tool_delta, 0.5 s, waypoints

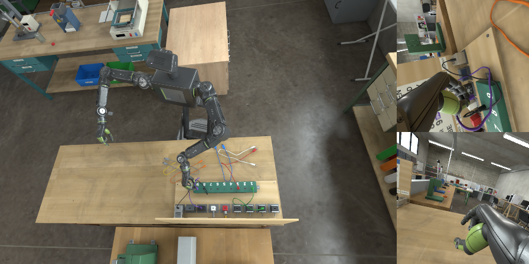R -821 1269 591, 31 79 -53, -26 -46 -85, 21, tips 15 22 124, 15 72 125, 6 43 74, -10 40 66, -21 39 59. L -228 1388 286, 66 62 -42, 65 -17 74, 0, tips 17 -38 124, 23 -51 124, 6 -51 126, -10 -43 56, -22 -42 51. Base. Camera 1492, -13 89 44, 99 15 0

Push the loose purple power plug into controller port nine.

R500500500500500500501t500499500i500500500m500500500r500500500l500500500 L507498507494526507500t498490497i499502499m499507496r500500500l500500500 B500500500
